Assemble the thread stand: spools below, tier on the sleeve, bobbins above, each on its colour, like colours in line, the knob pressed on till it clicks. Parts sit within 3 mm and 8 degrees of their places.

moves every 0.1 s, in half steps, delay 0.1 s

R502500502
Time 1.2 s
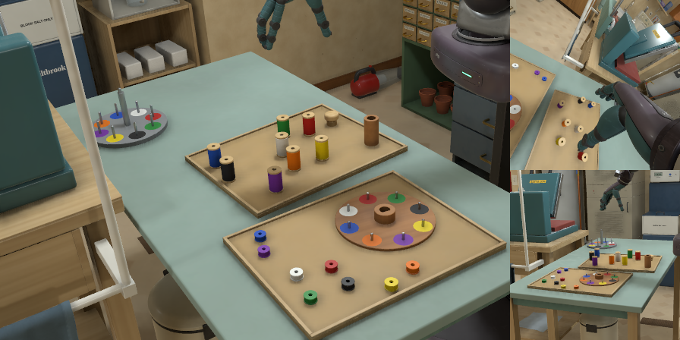C530 R511605548500600500404500471096t515488623i521606624m504606625r487607622l472604602e610515590

hold
Ri501500500r500489501l500498501
Ri502500500m501500500r500458494l502476507
Rm502500500r502436467l506446496
Rm502500500r503448447l507438468
Ri501500500r502475456l504461454
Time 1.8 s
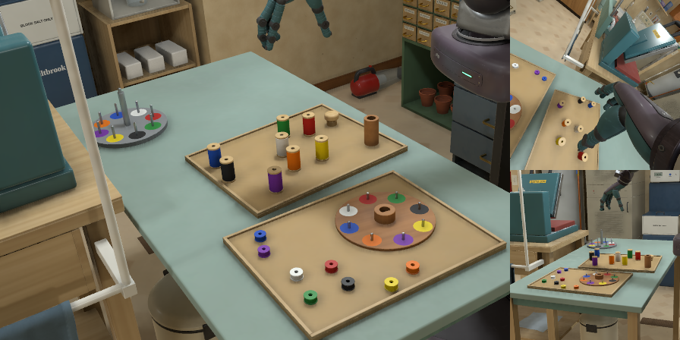C530 R511605548500600500404500471096t515488623i523605624m505606625r488551604l476564606e610515590

Rl502488462
hold
Rt500501500i500499500m500499500r500501495l501501494
R494512497t500512501i500485501m500488500
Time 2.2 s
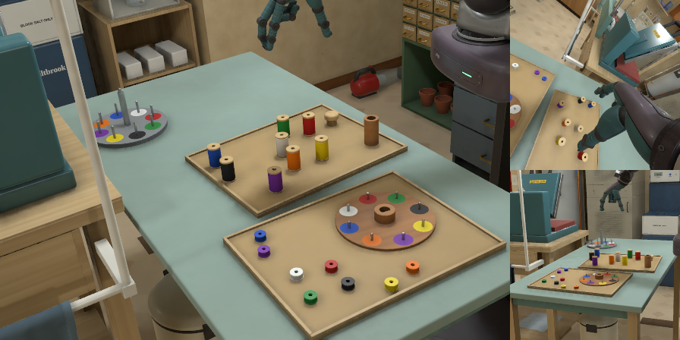C530 R511605548500600500404500471096t515488623i524605624m506606625r490539571l479539562e610515590

R486536488500502500500i500485501l500500499
R473570474500504500500t500515501i500487500m500488500
R463600462500506500500t500513500i500489500m500488500
R456622455500508500500t500513500i500488500m500488500
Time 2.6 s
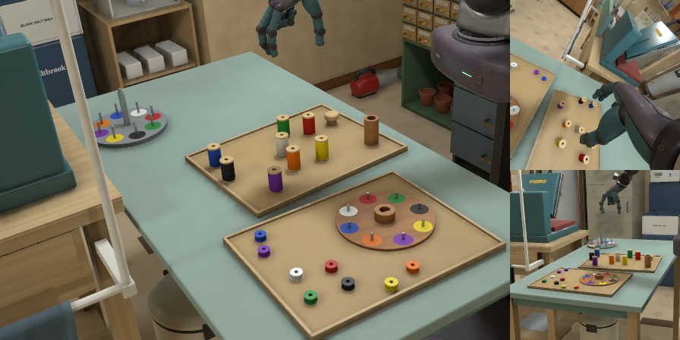C530 R509610547500600500404500472077t515500624i524590625m506594625r490540567l479539560e606516587

R452630453500508500500t500513500i500488500m500488500
R452634451500508502500t500512500i500489500m500488500
R452634451498508502500t500509500i500495500m500489500
R459630460t500502500i500496500m500495500
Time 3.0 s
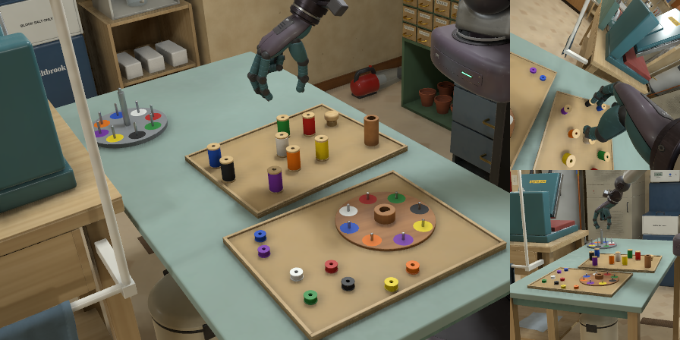C530 R501630539501600500403501476047t515516624i524576625m506580625r490540567l479539560e590521572

R468620469500506502500t500502500m500497500
R478600481t500503499i500496499m500498499r500500499
R489578490t501512498i500493499m500493498r500500497l500500498
R494550497t500504500i500498500m500498500r500500499l501500500
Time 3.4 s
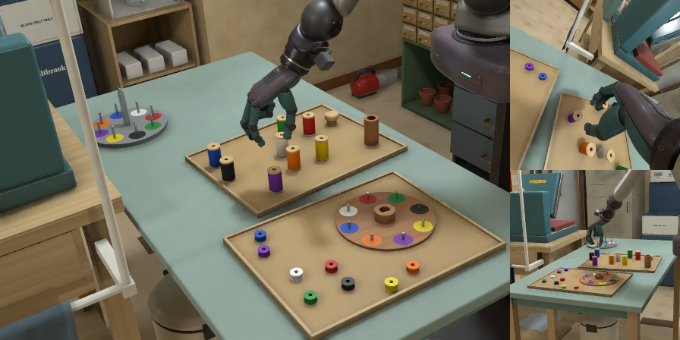C530 R495650533500600500402501480037t515520624i524572625m506573625r490540566l479539560e577531556

Rt500498501i500503501m500501501r500500501
R502510502l500500501
Rr500500501
hold
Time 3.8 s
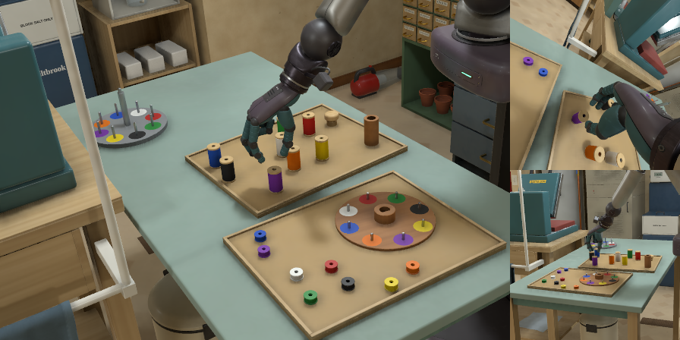C530 R494657532500600500402500480034t515523624i524572626m506572625r490540566l479539559e574535552

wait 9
R501496504
hold
hold
R502498502
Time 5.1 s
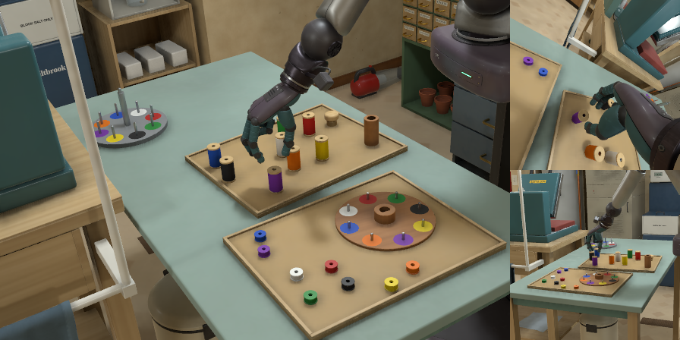C530 R494657532500600500402500480036t515522625i524572626m506572625r490540566l478539560e574535552

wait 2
R502512498t500498500i500501500m500502500
R503526496
R503538496
R502544498
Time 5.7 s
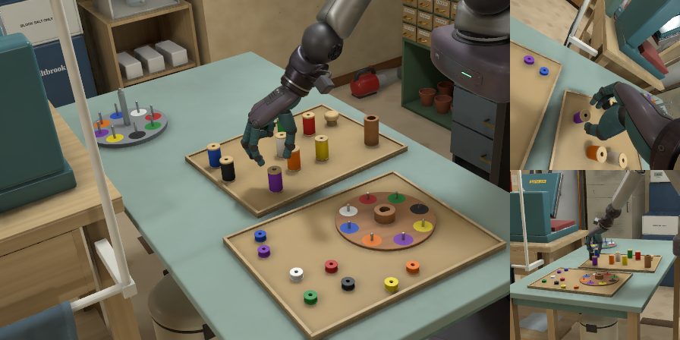C530 R495659532500600500402500480038t515520625i524573626m506574625r490540566l478539560e573536551

R502542500
R502538502t500506500i500494500m500494500
R500526502m500489500
R502516502t500506500i500494500m500495500
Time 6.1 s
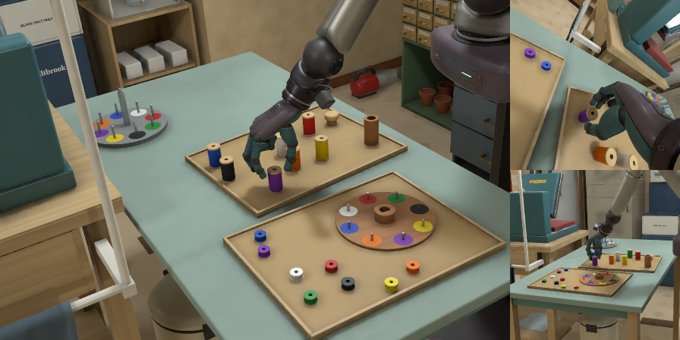C530 R495666531500600500402500480034t515522625i524571626m506571626r490540566l478539560e570541548

Rt500505500i500494500m500495500
Rt500505500
Rt500504499i500497499m500497499r500500499
Rt501509497i499496498m500495498r500500497l501500498
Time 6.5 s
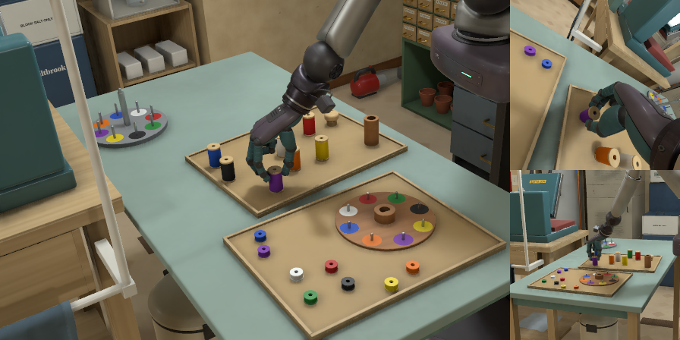C530 R495667531500600500402500480024t515527625i524566626m506565626r490540566l478539560e569542546

Rt501513496i499494498m500494497
Rt501514496i499493498r500500497l501501497
Rm500494497r500500497
Rt501510497i499494498m500495498r500500497l501500498
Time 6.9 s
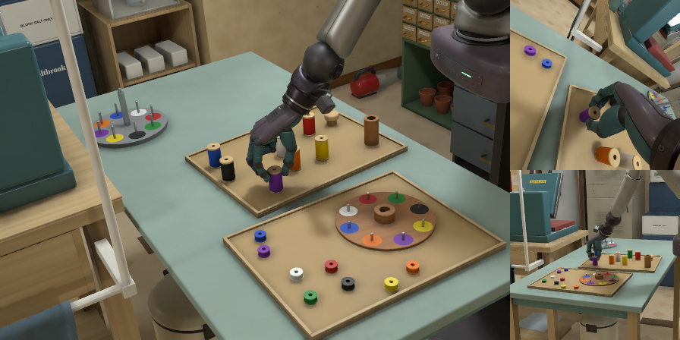C530 R495667531500600500402500480021t515528624i524565625m506564625r490540563l479540557e569542546

R500488502r500500497l500500498
R500468502r500500497l500500498
R500442502i499495499l500500498
R502416502r500501497l500501498
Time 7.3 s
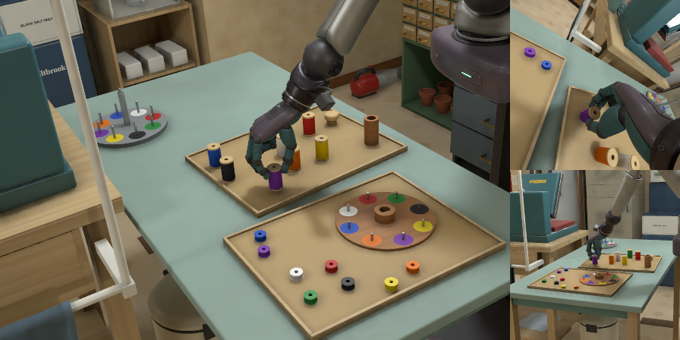C530 R494664531500600500402500480022t515528624i524565625m506564625r490540559l479540554e571540548

R502404502
R502404502
R502418502t501510498r500501499l500501498
R502436502
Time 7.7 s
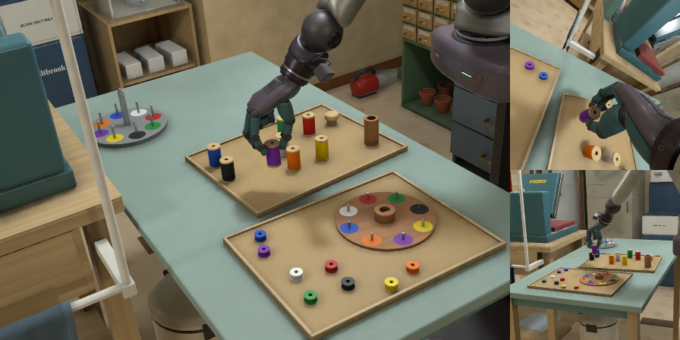C530 R495651531500600500402500480022t515528624i524565625m506564625r490541557l478541553e576533554

R502458502
Rr499501499
R502490502
hold
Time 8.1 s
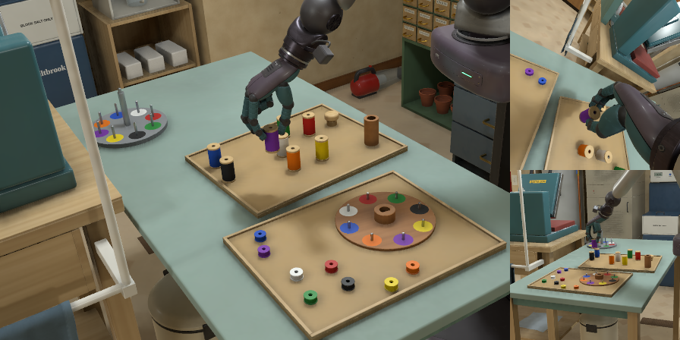C530 R495644531500600500402500480022t515528624i524565625m506564625r490542556l478542551e580529558

hold
hold
B500499501
B503493505
B508481512
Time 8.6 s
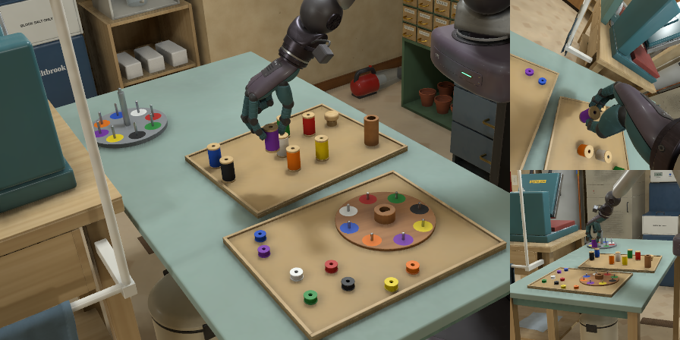C530 R495644531500600500402500480022t515528624i524565625m506564625r490542556l478542551e580529559

B515468522
B521456530
B525447536
B527443538
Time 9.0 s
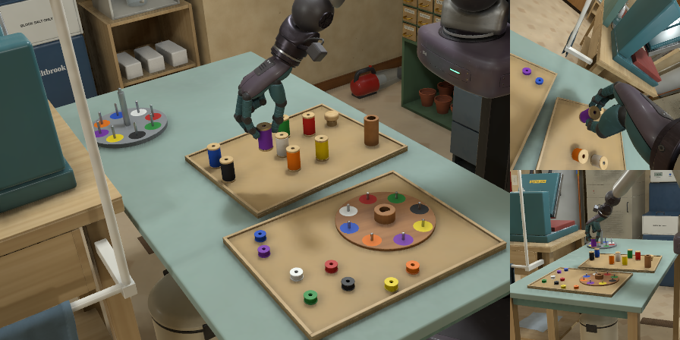C530 R490644534500600500403500475022t515528624i524565625m506564625r490542556l478542551e574529565

B527443539
B526446537
B522452533
B517462527
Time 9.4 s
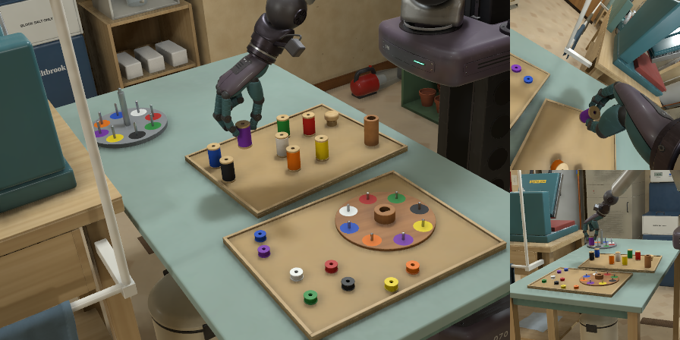C530 R479644538500600500407500463022t515528624i524565625m506564625r490542556l478542551e557529581

B512474518
B506488509
R503498499500500500500
hold
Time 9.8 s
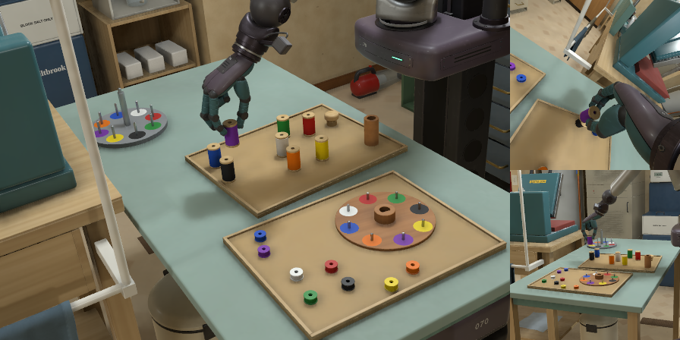C530 R474644540500600500409500459022t515528624i524565625m506564625r490542556l478542551e553529584

hold
hold
hold
Rt500510497m500496499r500501499
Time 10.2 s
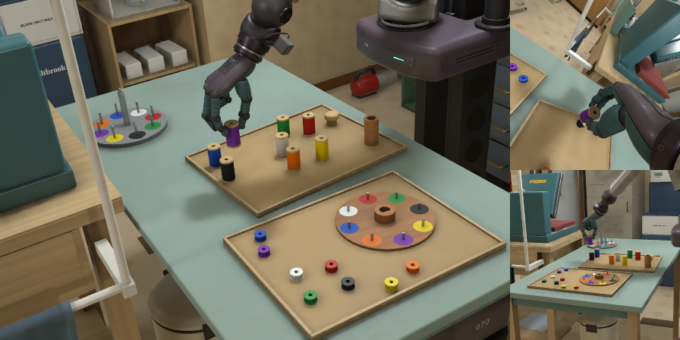C530 R475644539500600500409500459022t515528624i524565625m506564625r490542556l478542551e553529584

hold
hold
R486484514
R470470529500498500500
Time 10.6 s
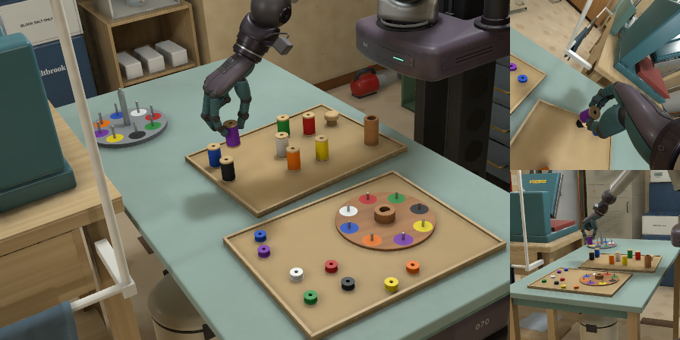C530 R475644539500600500409500459022t515528624i524565625m506565625r490543556l478542551e553529584

R439464554498496499500
R415470572498494499500
R396480587498494499500
R390488593500494500500
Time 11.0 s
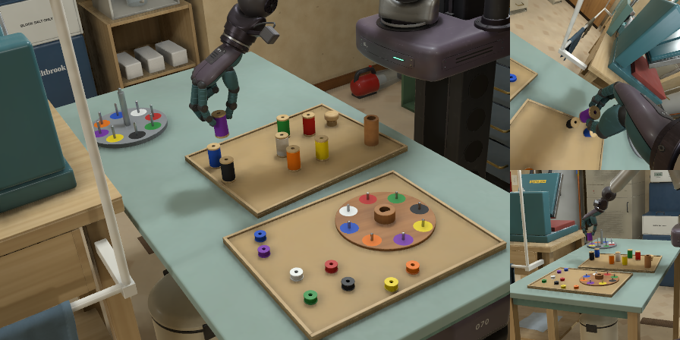C530 R465639547500600500410500457022t515528624i524565625m506565625r490543556l478542551e543527597

R389494595500494500500
R388496597499494502500
R388498597497494501500
R388498597497494501500
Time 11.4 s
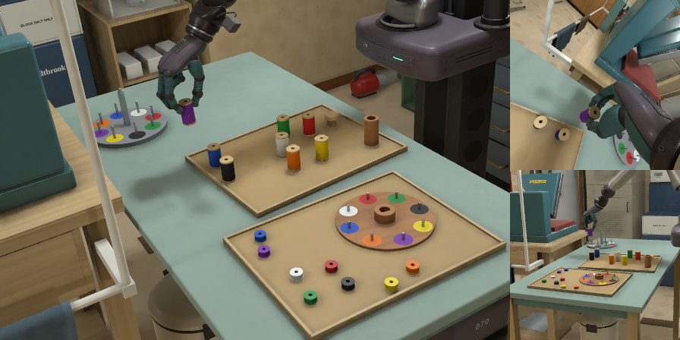C530 R450638560500600500411501454022t515528624i524565625m506565625r490543556l478542551e532530608

R388498597500494500500
R388498597500494500500
R388498597500494500500
R388498597499494502500t502511497i499494498m500495498
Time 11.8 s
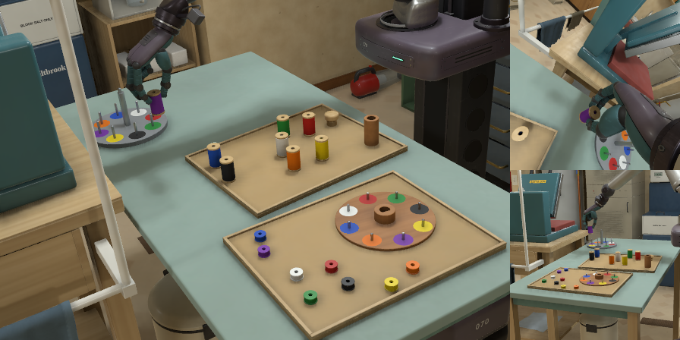C530 R429638577501600500413501450022t515528624i524565625m506565625r490543556l478542551e517539626

R389498595499494502500t502510498
R389500595499494502500t502511497i499493498m500494498
R390504593499494502500t501513497
R390510593499494502500t501515496i499492498m500493498
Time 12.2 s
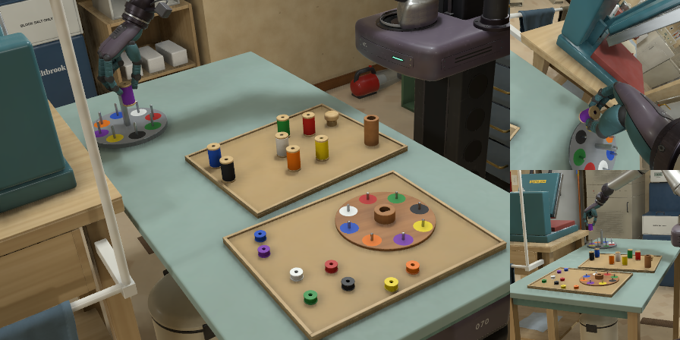C530 R413638590500600500415500448022t516528624i524565625m506564625r490543556l478542551e510547634

R396524589500494500500
R402542583500494500500
R423562567
R445574550
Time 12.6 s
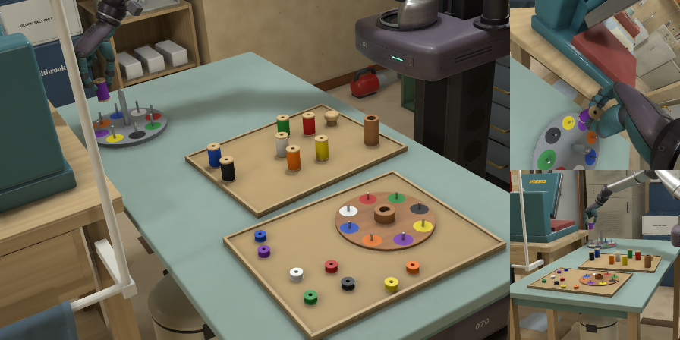C530 R396642604501600500417500445021t515529624i524565625m506564625r490543556l478542551e500564639

R468568528
R484556513
R497534503t501509497i499494498m500496498
hold
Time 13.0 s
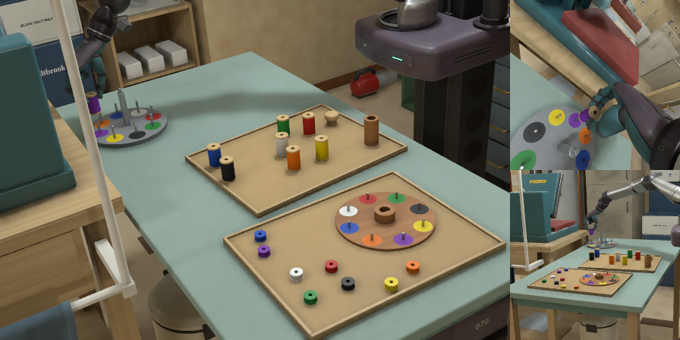C530 R388653611501600500417500444021t515529624i524565625m506564625r490543556l478542551e494579640

Rt501510498
R502498501i499495499
hold
hold
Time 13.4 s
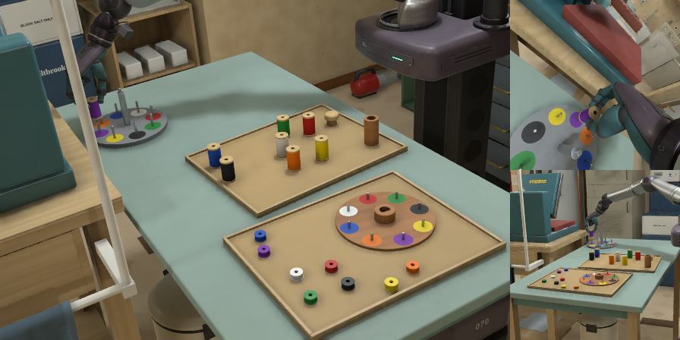C530 R388655611500600500417500444022t515528624i524565625m506564625r490543556l478542551e494580640

R503504499
R503510499
hold
hold
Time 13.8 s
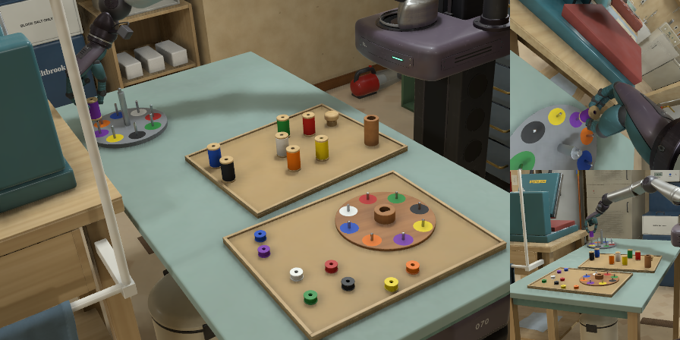C530 R388656611500600500417500444022t515528624i524565625m506564625r490543556l478542551e494581640

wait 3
R504498500
R505498498
hold
hold
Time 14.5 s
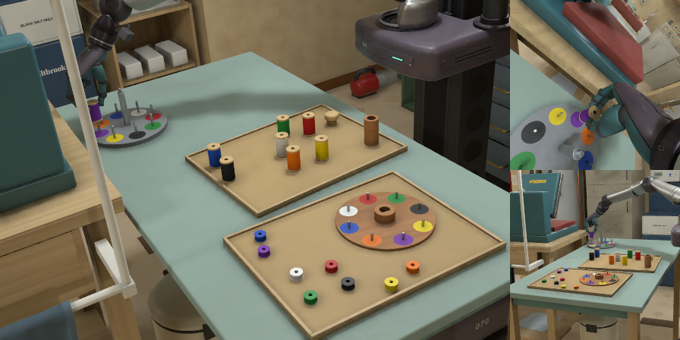C530 R388657611500600500417500444022t515528624i524565625m506564625r490543556l478542551e494581640

hold
R504504500
R504512500
R504528500
R502538501
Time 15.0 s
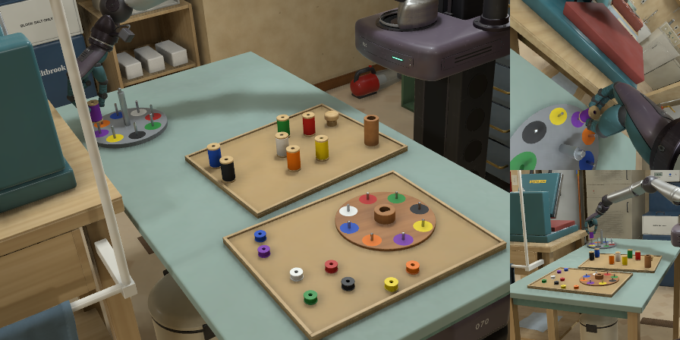C530 R388658611500600500417500444022t515528624i524565625m506564625r490543556l478542551e493581640

R502544501
R503542499
R503528499
hold
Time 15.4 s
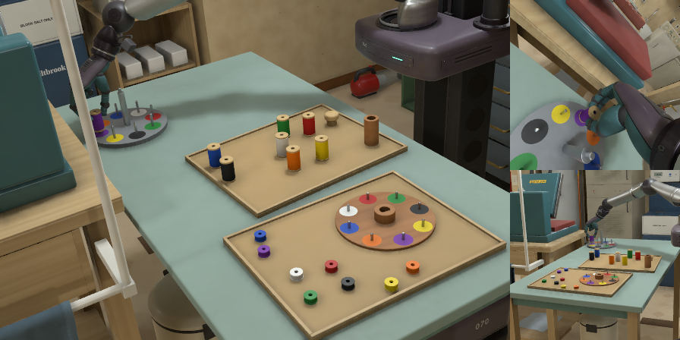C530 R388665611500600500417500444022t515528624i524565625m506564625r490543556l478542551e492586640

hold
hold
Rt500508498i499496499m500497499
R503496499t500503500i500499500m500499500
Rt500499500i500501500m500501500
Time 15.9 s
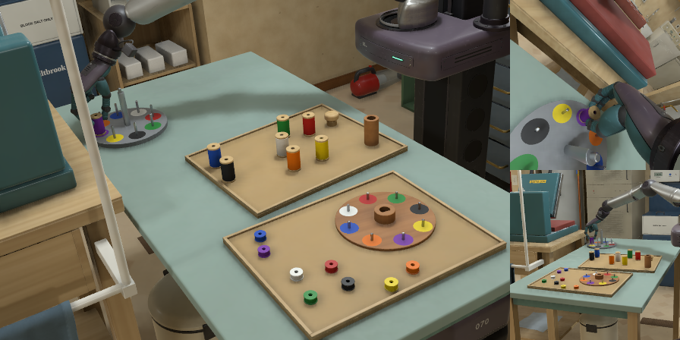C530 R388666611500600500417500444022t515528624i524565625m506564625r490543556l478542551e492586640

R503492499t500497500i500503500m500503500
R504474500t500495500i500505500m500505500
R510450497500496500500t500494500i500506500m500507500r500499504l500498504
R536438479500484500500t500496500m500505500r500499503l500499503
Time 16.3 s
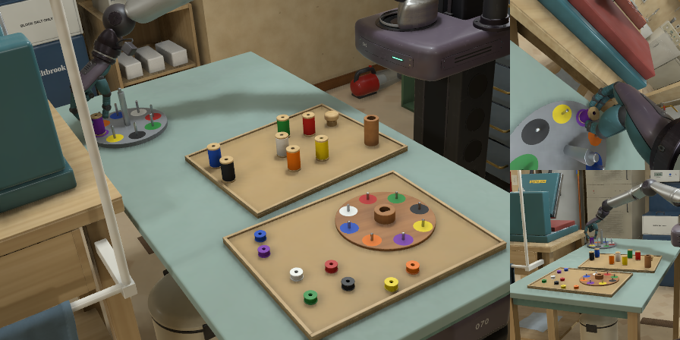C530 R388664610500600500417500444030t515524624i524569625m506568625r490543556l478542551e493585640

R568440457500470500500r500498507l501498506
R599456437500460500500r500499504
R614472426500456500500l500500503
R622486422500454500500r500500502l500500502
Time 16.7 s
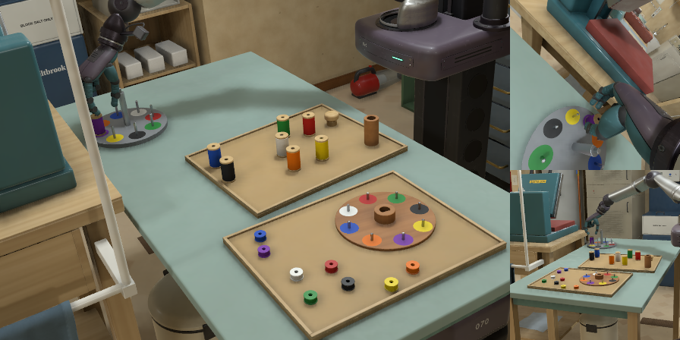C530 R401655602500600500429500430036t515521624i524572625m506572625r490541562l478539557e498571645

R622492420500454500500r500500502
R622496420498454499500r500500502l501499502e527462530
R622496420498454499500r500500502l501500501e523470524
R622498420498454499500l501500501e519476518
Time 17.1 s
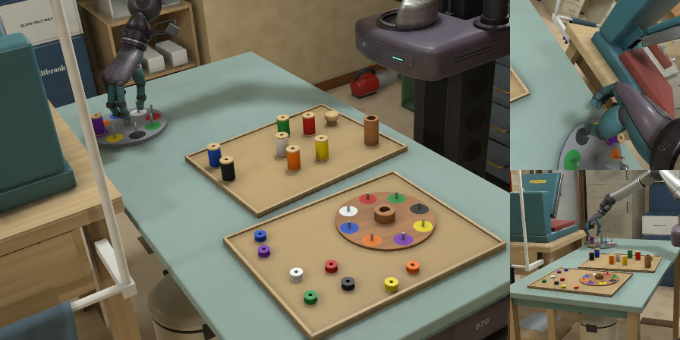C530 R420655590500600500449500414036t515521624i524572625m506572625r490541565l479539559e503563649

R622498420500454500500e515478510
R622498420500454500500
R622498420501456498500
R622502422501456498500
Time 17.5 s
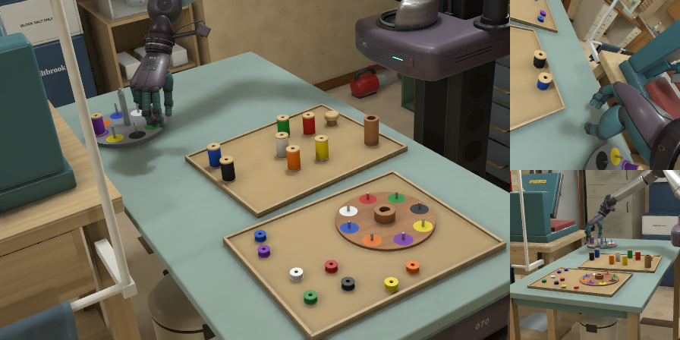C530 R437655578499600500470500405036t515521624i524572625m506572625r490541565l479539559e505560650

R619506423501456498500
R608512430498462499500
R591518440498470499500
R568524457498480499500
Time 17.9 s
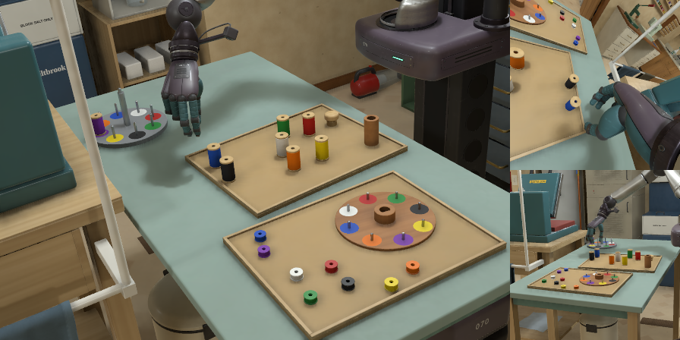C530 R457656565500600500494500400036t515521624i524572625m506572625r490541565l479539559e506558648

R545528472500490500500
R525520486
R513512494
hold
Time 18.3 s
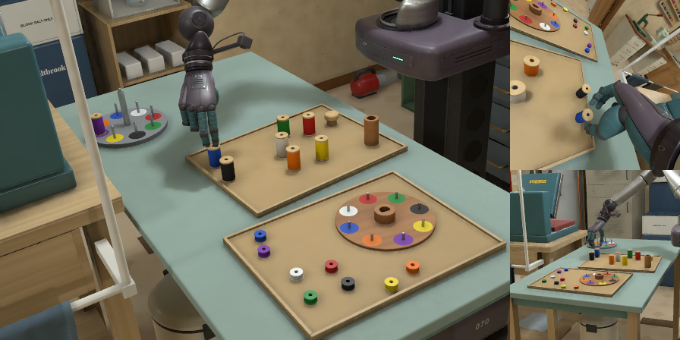C530 R463660561500600500499500400036t515521624i524572625m506572625r490541565l479539559e505559647

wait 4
R499498502
hold
hold
hold
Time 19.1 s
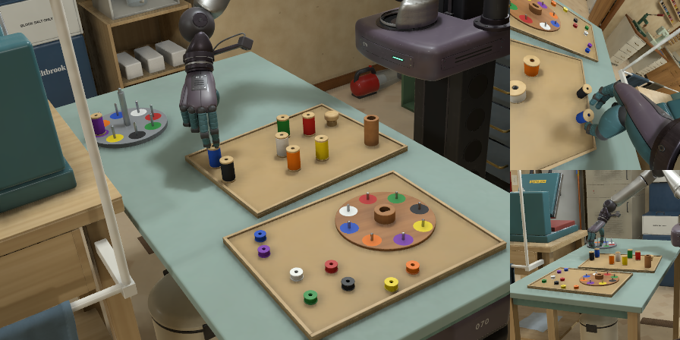C530 R463660561500600500498500400036t515521624i524572625m506572625r490541565l479539559e504559647

R500514500
R499526497
R499536497
R500534500t500505500i499495500m500496500
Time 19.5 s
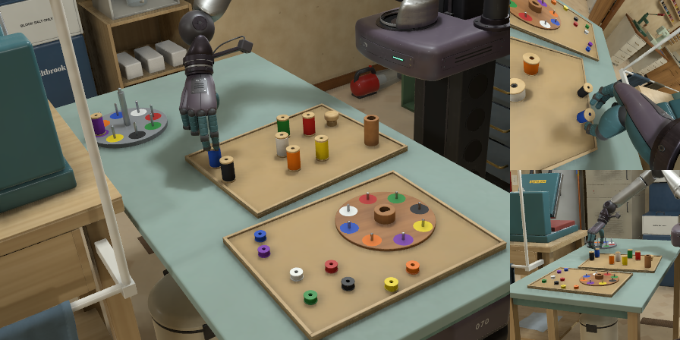C530 R462663561500600500498500400036t515521624i524572625m506572625r490541565l479539559e504560647

R502526501
R502516501t500505500i500495500m500496500
Rt500504500i500495500m500496500
Rt500504500m500496500
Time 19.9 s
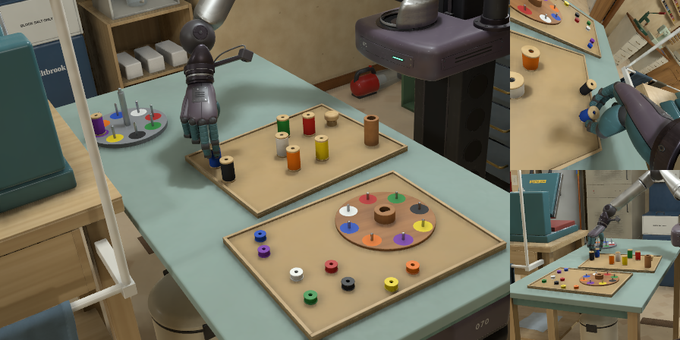C530 R462667561500600500498500400027t515526624i524567625m506568625r490541565l479539559e502563646

Rt500501500i500499500m500501500
Rt501506498i499498499m500499499l500500499
Rt501511496i499495498m500497498r500500497l500500497
Rt501514496i499493498m500494498l501500497
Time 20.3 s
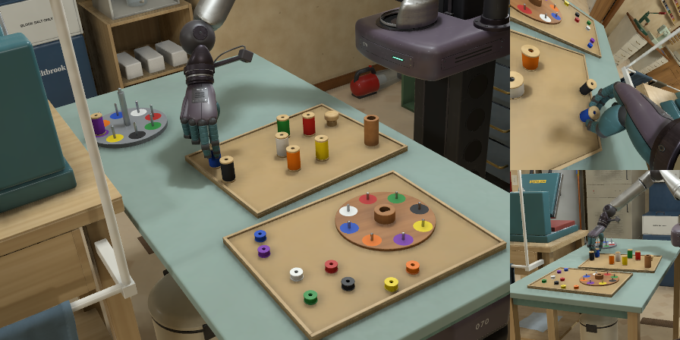C530 R462667561500600500498500400023t515528624i523566625m506566624r490541565l479539558e502563646

Ri499492498r500500497
Rt501509498i499493498m500495499r500500497l501501498
R502486501500502500500m500496499l500500498
R502460501500504500500r500500497l500500498
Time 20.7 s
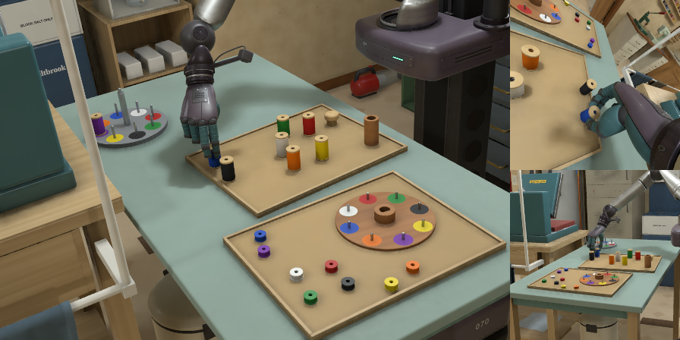C530 R462667561500600500498500400022t515529624i524566625m506566625r490541561l479540556e502563646

R501426503500510500500i499494499r500501497l500500498
R498392506500518500500
R488370515500524500500r500501497l500501498
R477364528500528500500
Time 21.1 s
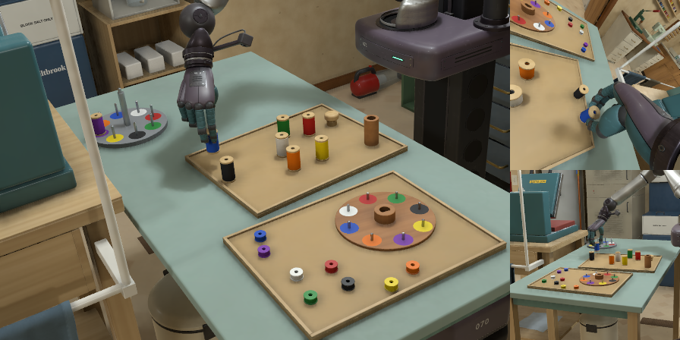C530 R461653562500600500490500400022t515529624i524566625m506566625r490541558l479540553e508553646

R458382548500528500500
R436418572500528500500r500501499l500501499
R418454593500528500500
R406480606500530500500
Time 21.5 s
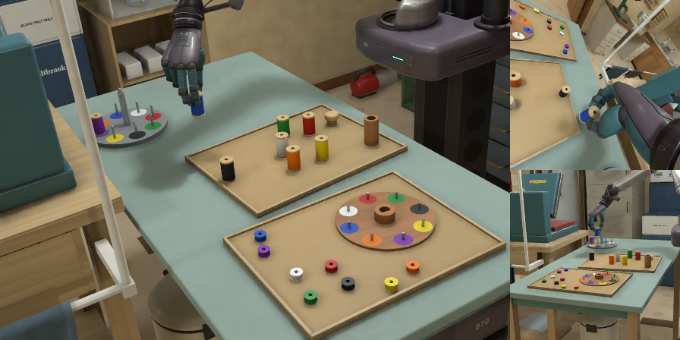C530 R453637571500600500475500403022t515529624i524566625m506566625r490542556l478541551e516545649

R403492609500530500500
R402498611500530500500
R402500611500528500500
R402500611500528500500
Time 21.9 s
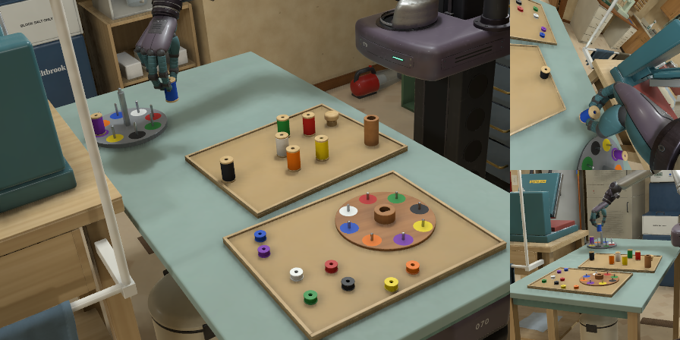C530 R437636589500600500459500409022t515529624i524566625m506566625r490542556l478541551e515548654

R402500611500528500500
R402498611500530500500
R402498611500530500500
R402498611502530501500
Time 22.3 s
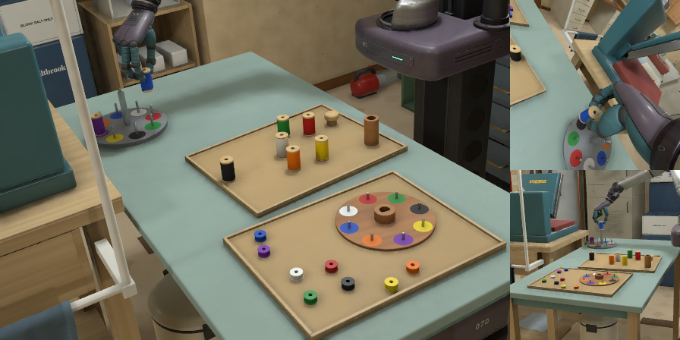C530 R420637607501600499445500416022t515529624i524566625m506566625r490542556l478541551e511554657

R402498611502528501500
R402500611501528503500
R407514604501528503500
R418542593501528503500
